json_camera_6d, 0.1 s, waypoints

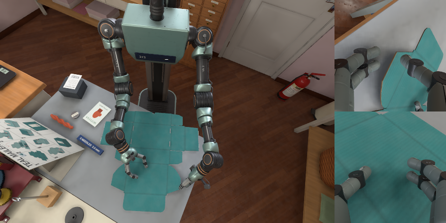R -147 321 820, 48 83 28, -68 56 -47, 54, tips 0 -38 147, 12 33 146, -12 33 147. L 87 390 799, -52 72 47, -64 4 -76, 30, tips 0 24 145, 12 -22 147, -12 -23 147. Base. Camera 914, 7 -44 -90
{"right": {"position": [-0.147, 0.321, 0.820], "rotation": [0.550, -0.035, -0.835, -0.683, 0.556, -0.473], "gripper": 0.054, "thumb": [0.000, -0.038, 0.147], "index": [0.012, 0.033, 0.146], "middle": [-0.012, 0.033, 0.147]}, "left": {"position": [0.087, 0.390, 0.799], "rotation": [0.565, 0.695, -0.444, -0.644, 0.035, -0.764], "gripper": 0.030, "thumb": [0.000, 0.024, 0.145], "index": [0.012, -0.022, 0.147], "middle": [-0.012, -0.023, 0.147]}, "base": [0.000, 0.000, 0.000]}

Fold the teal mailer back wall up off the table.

{"right": {"position": [-0.155, 0.273, 0.831], "rotation": [0.574, -0.091, -0.814, -0.619, 0.602, -0.504], "gripper": 0.055, "thumb": [0.000, -0.038, 0.146], "index": [0.012, 0.032, 0.146], "middle": [-0.012, 0.032, 0.146]}, "left": {"position": [0.087, 0.388, 0.799], "rotation": [0.566, 0.690, -0.451, -0.650, 0.038, -0.759], "gripper": 0.029, "thumb": [0.000, 0.023, 0.145], "index": [0.012, -0.023, 0.147], "middle": [-0.012, -0.023, 0.146]}, "base": [0.000, 0.000, 0.000]}
